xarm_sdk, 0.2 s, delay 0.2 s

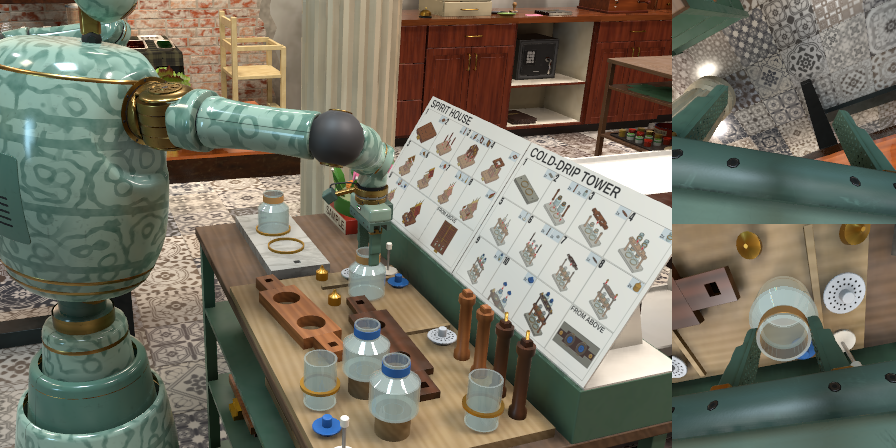R 422 -419 870, 1 0 -100, 47 88 0, 49. L 376 398 1032, 0 0 -100, -43 90 0, 110. Base. Camera -720 -1333 1520, 70 61 -37, 67 -74 2
right.set_servo_cartesian([422.3, -419.4, 869.6, 179.8, 0.3, 151.7])
right.set_gripper_position(379)
left.set_servo_cartesian([375.5, 398.0, 1031.6, -179.9, 0.0, -154.7])
left.set_gripper_position(850)
base.move(0.0, 0.0, 0.0)

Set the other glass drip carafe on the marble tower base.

right.set_servo_cartesian([425.3, -397.3, 907.0, 179.8, 0.3, 151.7])
right.set_gripper_position(351)
left.set_servo_cartesian([375.5, 398.0, 1031.7, -179.9, 0.0, -154.7])
